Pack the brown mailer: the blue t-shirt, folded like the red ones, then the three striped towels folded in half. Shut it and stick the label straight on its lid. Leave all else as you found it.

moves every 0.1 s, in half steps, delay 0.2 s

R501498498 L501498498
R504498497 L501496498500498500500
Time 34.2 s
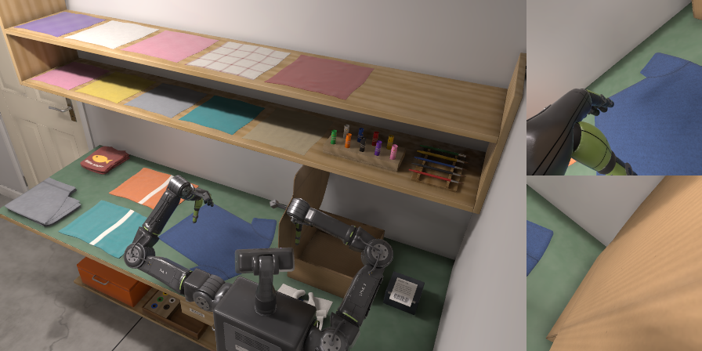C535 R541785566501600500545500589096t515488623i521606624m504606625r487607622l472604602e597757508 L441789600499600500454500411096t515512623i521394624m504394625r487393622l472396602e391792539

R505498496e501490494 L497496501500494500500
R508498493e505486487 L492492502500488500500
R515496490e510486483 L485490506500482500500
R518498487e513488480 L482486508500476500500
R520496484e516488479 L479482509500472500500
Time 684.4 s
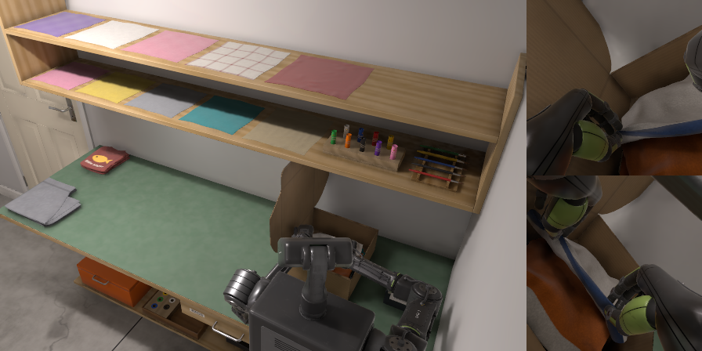C535 R579813562514595527510471595000t518544622i521561625m504557624r488555622l473556609e626769471 L548813580505595531489532406001t514458622i521442624m504441624r487445621l472443609e490815501

R494506483487500507500r500499500e502492501 L492506482487498507500m501504499
R494506483487500507500 L493506484487498507500
R494506483487500507500 L494504485487500507500l500501500
R494506485487500507500 L494504485486500508500i500508498
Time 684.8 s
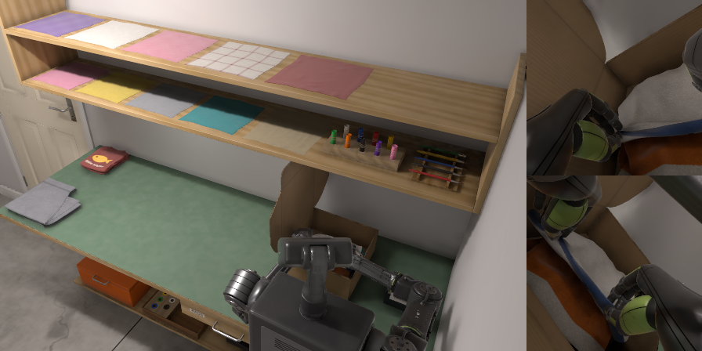C535 R577815558509598518511481598000t518544622i521561625m504557624r488554622l473556609e626768471 L546816576500597523489523403001t514458622i521442624m504441625r487445621l472443609e491815501

R494506485487500507500 L494504485487498507500r500501500
R496504486487500507500 L496504486488498505500m500504498
R495502488490500506500 L497502489490500506500t503486494i499508497m500505498
R498500492494500503500 L497500494493500505500
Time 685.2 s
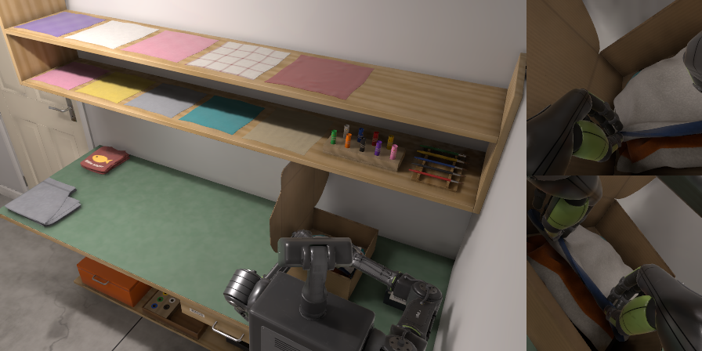C535 R576817555504600509512491599000t518544622i521561625m504557624r488554622l473556609e626768471 L544817573496599513489513401001t514458622i522443625m504442625r487446622l472444609e493814502

R498500495496500503500 L498500495
Li499508497
R500498496
R500498496500500500500
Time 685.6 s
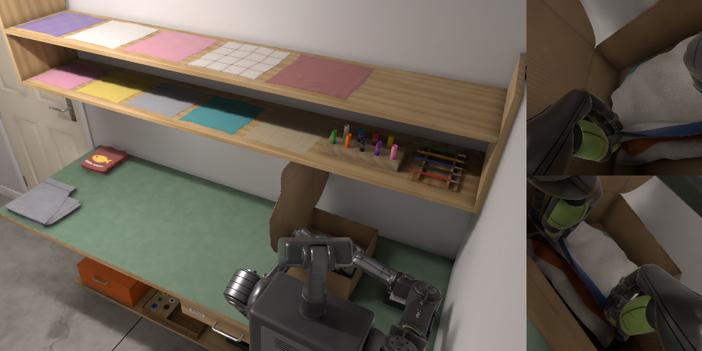C535 R575818554502600505512495599000t518544622i521561625m504557624r488554622l473556609e626768472 L544818572494599510489509401001t514458622i521443624m504442625r487446621l472444609e493814503

R502498497
hold
Rt499507497i500491498m501498500r500502500l500501500 Lt502490496i499506498m500503499r500499500l500499500
Rt498497500i500496499m501502501r500506500l500505500 Lt501500500i499500500m500499500r500495500l500495500
Rt497489502i500501500m500505501r500508500l500507500 Lt501508502i500496501m500496501r500492500l500494500
Rt497488502i500502500m500506501r500507500l500507500 Lt501510502i500495501r500492500l500494500
Rt497489502i500503500 Lt500510502i501495501l500495500
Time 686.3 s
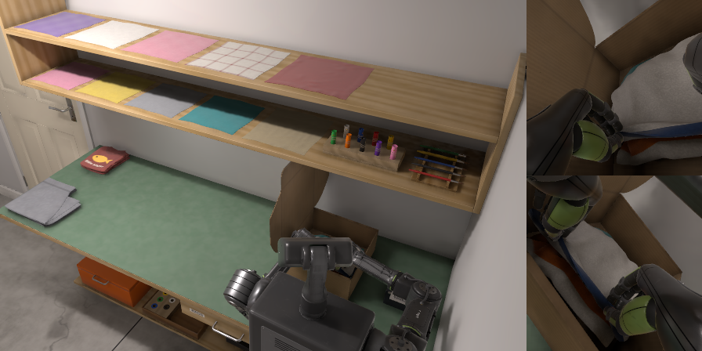C535 R575818554503600505512495599002t518542622i521560625m504557625r488557622l473559609e626768472 L544818572494599510489509401003t514460623i521443625m504441625r487443621l472441609e493814503

Rt499495501 Lt500505500
Rl500501500 Li500499500
Rt500497500i500503500m500503500r500504500l500504500 Lt500502500i500498500m500497500r500498500l500497500
Ri500504500m500504500l500504500 Lt500504500i500496500m500495500r500496500l500496500
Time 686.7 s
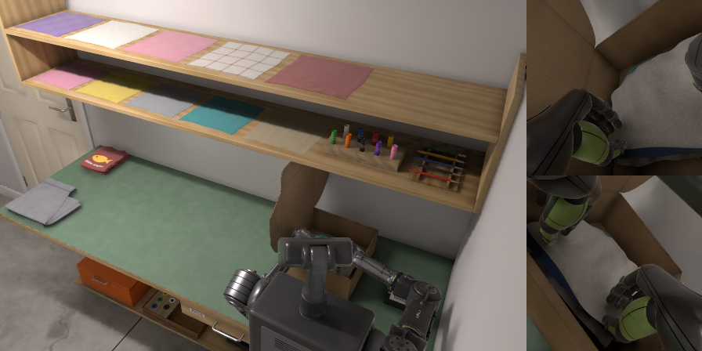C535 R575818554503600505512495599017t515530624i521562625m504563625r488563622l473564609e626768472 L544818572494599510489509401016t515469624i521437626m504438626r487437621l472435609e493814503

R499496497r500504500l500504500 L501496498t500503500i500497500m500496500r500497500
R499494497t500497500i500504500m500504500r500504500l500504500 L501494498t500504500i500496500m500496500r500496500l500496500
hold
hold
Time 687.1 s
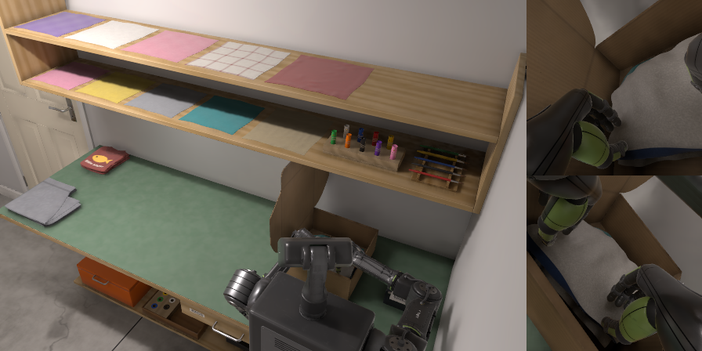C535 R575818554503600505512495599023t514528624i521566625m504566625r488567622l473569609e626768472 L544818572494599510489509401023t515472624i521434626m504434626r487434621l472432609e493813503

R502494497 L500494496
R502492497 L500492496e500494509
R501488498 L501488498
R503480499 L503480499
